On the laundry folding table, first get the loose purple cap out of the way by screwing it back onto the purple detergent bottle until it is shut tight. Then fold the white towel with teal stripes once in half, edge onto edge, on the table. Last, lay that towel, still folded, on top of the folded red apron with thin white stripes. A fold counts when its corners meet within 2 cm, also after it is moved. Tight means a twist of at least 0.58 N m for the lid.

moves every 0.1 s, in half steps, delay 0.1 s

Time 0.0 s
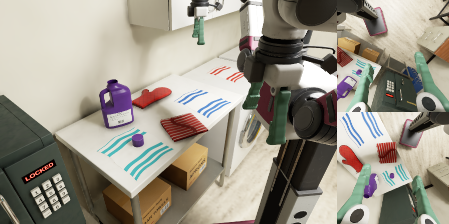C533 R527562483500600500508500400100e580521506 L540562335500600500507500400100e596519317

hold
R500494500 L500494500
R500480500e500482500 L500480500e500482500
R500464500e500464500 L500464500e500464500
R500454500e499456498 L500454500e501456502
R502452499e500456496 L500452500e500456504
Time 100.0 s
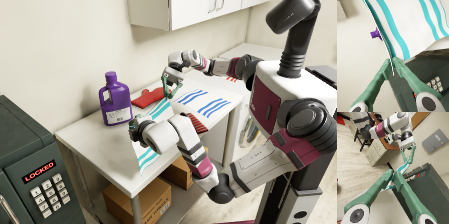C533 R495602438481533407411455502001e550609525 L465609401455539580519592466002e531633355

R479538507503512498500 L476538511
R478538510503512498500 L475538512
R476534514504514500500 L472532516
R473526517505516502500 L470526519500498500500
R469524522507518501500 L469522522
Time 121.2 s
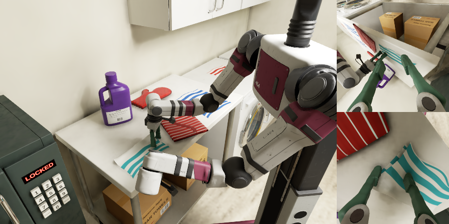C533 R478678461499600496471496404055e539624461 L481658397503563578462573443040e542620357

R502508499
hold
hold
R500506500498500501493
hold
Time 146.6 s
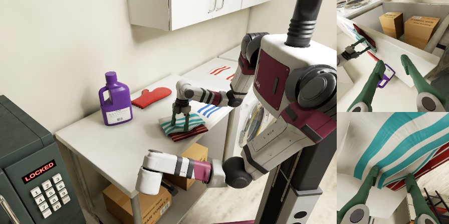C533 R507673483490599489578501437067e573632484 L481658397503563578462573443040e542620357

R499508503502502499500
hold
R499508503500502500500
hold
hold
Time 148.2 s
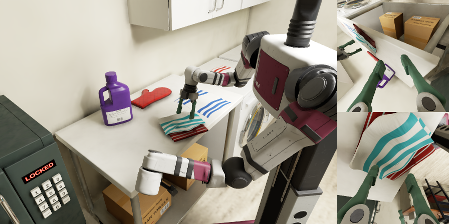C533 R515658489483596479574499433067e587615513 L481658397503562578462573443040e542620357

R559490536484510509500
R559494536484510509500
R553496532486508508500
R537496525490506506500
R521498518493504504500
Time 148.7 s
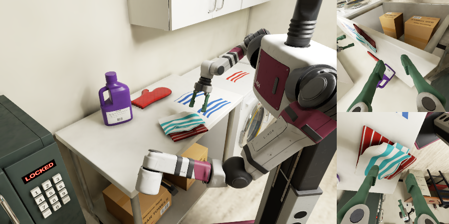C533 R533655499473590467567493426067e601576532 L482658397503562578462573443040e542620357

R509498508
hold
hold
hold
R497506495501512497481
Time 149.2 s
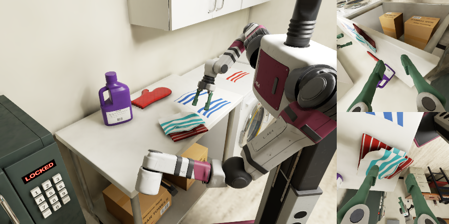C533 R536654501470589464566492425067e600567533 L481658397503563578462573443040e542620357

R495512491503524494500
R490516487506540490500
R486522483508554486500
R484524479508560486500
R484524479510560485500
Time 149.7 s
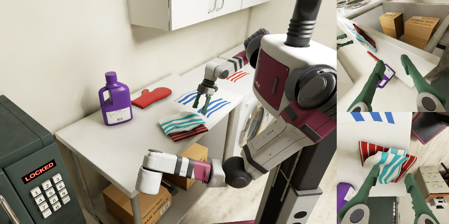C533 R534658499469592477541491409059e609590525 L481658397503563578462573443040e542620357

R484526479509560483500
R485526481509562483500
R486528480509560483500
R489528481506554483500
R494528485505538484500
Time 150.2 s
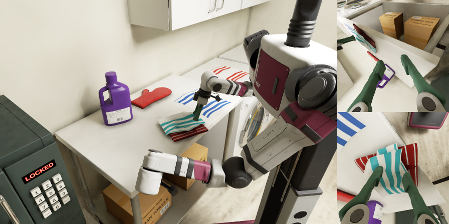C533 R529665493475597501483497401048e602626491 L481658397502563578462573443040e542620357

R498530492502520487500
R499528498500508491500
R501522502499502494500
R501514502
R500508500500500500505
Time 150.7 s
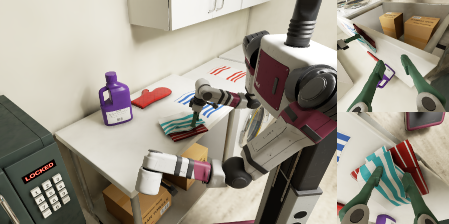C533 R528672491487599506464501407048e594632480 L481658397503563578462573443040e542620357

hold
R500506500
hold
R501506502499500498508
R502506503
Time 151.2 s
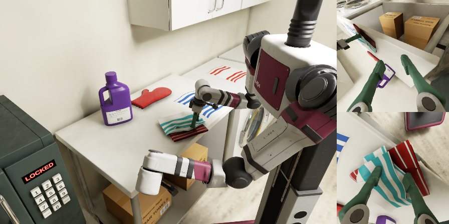C533 R528673491487599506464501407053e594632480 L482658397502562578462573443040e542620357

R501506506500500500508
R502506508
R503506510
R503506510
R504506511
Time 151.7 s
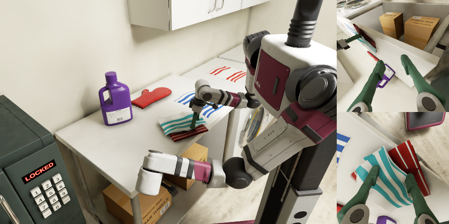C533 R528673492487599506464501407065e595632481 L482658396502562578462573443040e542620357

hold
hold
hold
hold
R502500503498498501500
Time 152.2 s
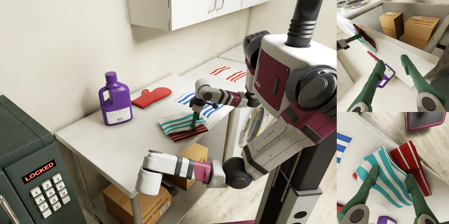C533 R529673493487599507464501407065e595631482 L482658396502562578462573443040e542620357

R502492503497496502500
R502480503496496505500
R502468503497494506500
R499460507494488506500
R500458516493482504500
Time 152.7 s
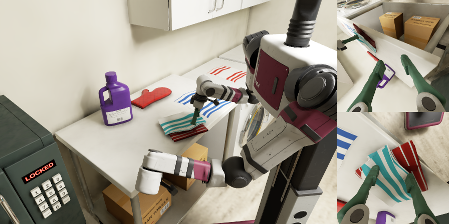C533 R529667493483599503468497405065e597630487 L481658397503562578462573443040e542620357

R501460530491474505500
R502462540489464504500
R507462544488460500500
R509464545490458499500
R510466550491456496500
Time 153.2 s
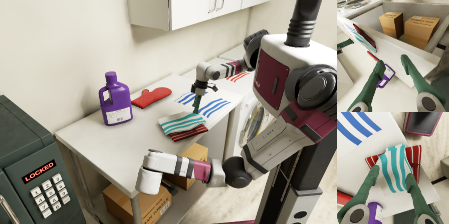C533 R530657503483598490498489401065e600602521 L481658397503563578462573443040e542620357

R511468551493456495500
R512472553496456493500
R511476551498458492500
R507482542497468495500
R504488528499480498500
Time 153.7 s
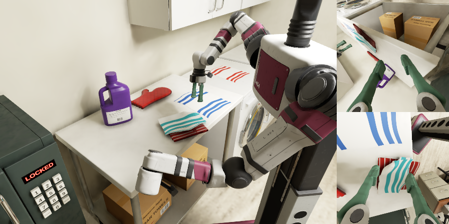C533 R533649517495598480536483408065e581553535 L481658397502562578462573443040e542620357

R501492513502490499500
R502496503
hold
hold
hold
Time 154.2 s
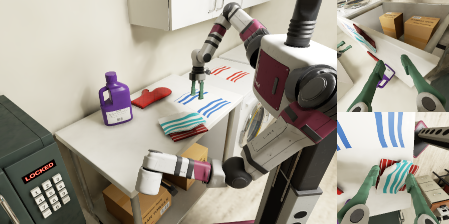C533 R534648520497598480542483411065e572543532 L481658397503562578462573443040e542620357

hold
hold
hold
hold
hold
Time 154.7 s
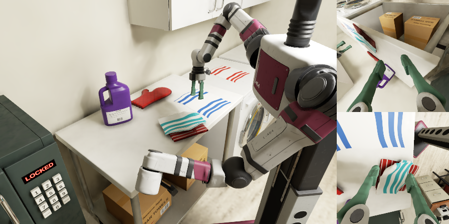C533 R534648520497598480542483411065e572543532 L481658397503563578462573443040e542620357

hold
hold
hold
hold
hold
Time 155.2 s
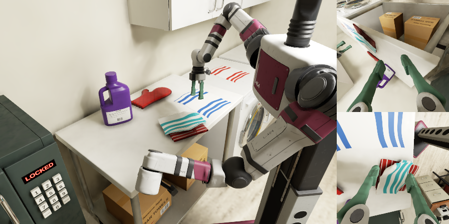C533 R534648520497598480542483411065e572543532 L481658397503563578462573443040e542620357

done
